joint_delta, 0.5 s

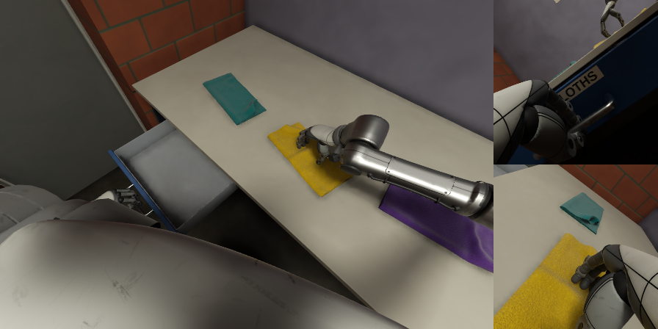R joints 53 42 -75 111 42 -48 33, 583 -21 841, 1 2 -100, 58 82 2, 69, tips 12 8 133, 25 93 135, 7 93 135, -11 92 131. L joints -46 34 10 85 -36 49 56, 222 504 717, 49 -21 -85, -78 33 -53, 0, tips 19 -50 131, 24 -59 135, 6 -55 133, -11 -58 132. Torso joints 746. Base. Head 22 58. Camera 117 28 1430, 49 20 -85, 37 -93 0

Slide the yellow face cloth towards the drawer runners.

R500500500499501500500450t503533495i499479498m500487499r500489500 L498500501502501500501500t502477488i497518492m500503498r500504498
